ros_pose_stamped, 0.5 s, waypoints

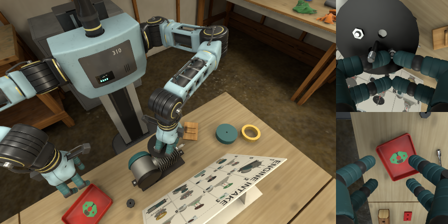R 411 -266 216, 0 0 -100, 100 0 0, 41, tips 18 -29 131, 19 29 131, -19 28 131, -19 -29 131. L 462 36 181, -1 0 -100, -52 85 0, 2, tips 19 9 109, 19 -9 109, -19 -7 109, -19 7 109. Base. Camera 706 -87 723, -54 28 -79, 54 84 -7
right_pose: {position: {x: 0.4109, y: -0.2657, z: 0.2163}, orientation: {x: -0.707, y: -0.707, z: -0.001, w: 0.001}}
right_gripper: {position: 0.0414}
right_thumb: {thumb_x: 0.0183, thumb_y: -0.0287, thumb_z: 0.1312}
right_index: {index_x: 0.0186, index_y: 0.0289, index_z: 0.1310}
right_middle: {middle_x: -0.0186, middle_y: 0.0284, middle_z: 0.1310}
right_ring: {ring_x: -0.0186, ring_y: -0.0287, ring_z: 0.1308}
left_pose: {position: {x: 0.4624, y: 0.0360, z: 0.1812}, orientation: {x: 0.273, y: -0.962, z: -0.001, w: 0.002}}
left_gripper: {position: 0.0018}
left_thumb: {thumb_x: 0.0186, thumb_y: 0.0087, thumb_z: 0.1090}
left_index: {index_x: 0.0186, index_y: -0.0093, index_z: 0.1091}
left_middle: {middle_x: -0.0186, middle_y: -0.0071, middle_z: 0.1087}
left_ring: {ring_x: -0.0186, ring_y: 0.0073, ring_z: 0.1088}
base: {forward: 0.0000, left: 0.0000, turn_left: 0.000}

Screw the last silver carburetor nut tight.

right_pose: {position: {x: 0.4108, y: -0.2656, z: 0.2165}, orientation: {x: -0.707, y: -0.707, z: -0.001, w: 0.001}}
right_gripper: {position: 0.0418}
right_thumb: {thumb_x: 0.0183, thumb_y: -0.0290, thumb_z: 0.1312}
right_index: {index_x: 0.0186, index_y: 0.0287, index_z: 0.1311}
right_middle: {middle_x: -0.0186, middle_y: 0.0286, middle_z: 0.1308}
right_ring: {ring_x: -0.0186, ring_y: -0.0288, ring_z: 0.1306}
left_pose: {position: {x: 0.4422, y: 0.0442, z: 0.1807}, orientation: {x: 0.775, y: -0.632, z: -0.001, w: 0.002}}
left_gripper: {position: 0.0085}
left_thumb: {thumb_x: 0.0186, thumb_y: 0.0119, thumb_z: 0.1096}
left_index: {index_x: 0.0186, index_y: -0.0126, index_z: 0.1094}
left_middle: {middle_x: -0.0186, middle_y: -0.0109, middle_z: 0.1085}
left_ring: {ring_x: -0.0186, ring_y: 0.0110, ring_z: 0.1087}
base: {forward: 0.0001, left: 0.0000, turn_left: 0.000}
